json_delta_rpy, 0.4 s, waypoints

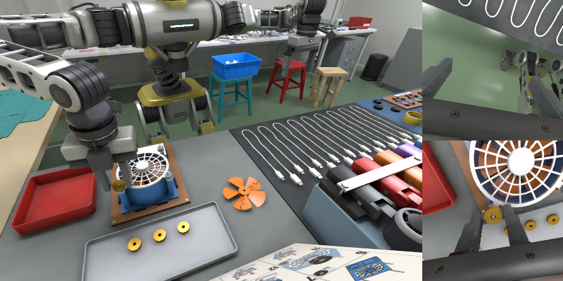R 444 -295 895, -1 -1 -100, 22 97 -1, 31. L 266 381 972, 0 0 -100, 0 -100 0, 110. Base. Camera 789 -259 1223, -70 38 -60, 47 88 0

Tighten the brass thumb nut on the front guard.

{"right": {"position": {"x": 0.1, "y": -0.2, "z": 0.1}, "rotation": {"roll": 0.6, "pitch": -0.1, "yaw": 55.8}}, "left": {"position": {"x": 0.2, "y": -0.3, "z": 0.0}}, "base": {"forward": 0.1, "left": 0.0, "turn_left": 0.0}}
